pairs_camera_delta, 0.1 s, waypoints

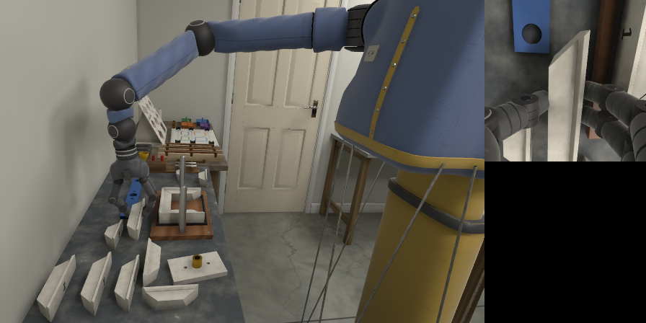R -333 153 975, 4 94 35, 98 -10 15, 28, tips 0 -26 176, 15 24 177, -15 25 178. Camera 551, 9 -94 -33

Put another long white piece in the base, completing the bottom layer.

position x=+3 y=-24 z=+1 rotation rx=-0.1 ry=+0.0 rz=-0.1 grip=-15 thumb thumb_x=+0 thumb_y=+24 thumb_z=-10 index index_x=+0 index_y=-19 index_z=-7 middle middle_x=+0 middle_y=-21 middle_z=-7
